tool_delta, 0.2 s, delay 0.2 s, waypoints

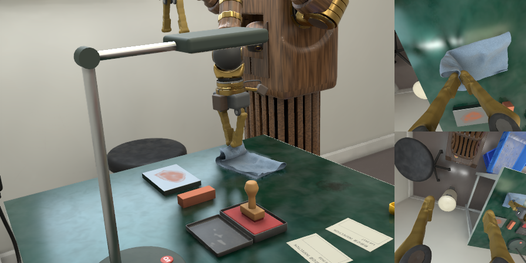R -72 107 1324, 0 100 0, 49 0 -87, 100. L 66 357 1020, 2 100 -3, 58 -3 -82, 2. Camera 1169, -2 31 95, 100 7 0

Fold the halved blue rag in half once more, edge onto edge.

R500501500500500500500 L504521496513499497498
